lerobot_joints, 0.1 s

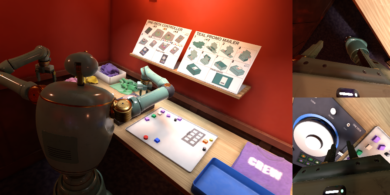R joints 117 49 -100 93 -116 111 -11, 551 -280 113, 0 0 -100, 31 -95 0, 34. L joints 169 83 -130 122 164 -140 93, 367 399 199, 0 1 -100, 0 -100 -1, 110. Torso joints 231. Base. Camera -717 -454 826, 87 10 -49, 18 -98 11
{"right_j1.pos": 117.5, "right_j2.pos": 48.7, "right_j3.pos": -99.7, "right_j4.pos": 92.8, "right_j5.pos": -116.4, "right_j6.pos": 110.6, "right_j7.pos": -10.7, "right_grip.pos": 31, "left_j1.pos": 168.8, "left_j2.pos": 83.0, "left_j3.pos": -129.5, "left_j4.pos": 121.9, "left_j5.pos": 163.7, "left_j6.pos": -139.6, "left_j7.pos": 93.2, "left_grip.pos": 100, "t1.pos": 231.5, "forward.pos": 0.0, "left.pos": 0.0, "turn_left.pos": 0.0}

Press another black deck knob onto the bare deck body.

{"right_j1.pos": 117.5, "right_j2.pos": 55.1, "right_j3.pos": -100.2, "right_j4.pos": 95.0, "right_j5.pos": -117.9, "right_j6.pos": 111.2, "right_j7.pos": -5.9, "right_grip.pos": 31, "left_j1.pos": 168.8, "left_j2.pos": 83.0, "left_j3.pos": -129.5, "left_j4.pos": 121.9, "left_j5.pos": 163.7, "left_j6.pos": -139.6, "left_j7.pos": 93.2, "left_grip.pos": 100, "t1.pos": 231.5, "forward.pos": 0.0, "left.pos": 0.0, "turn_left.pos": 0.0}
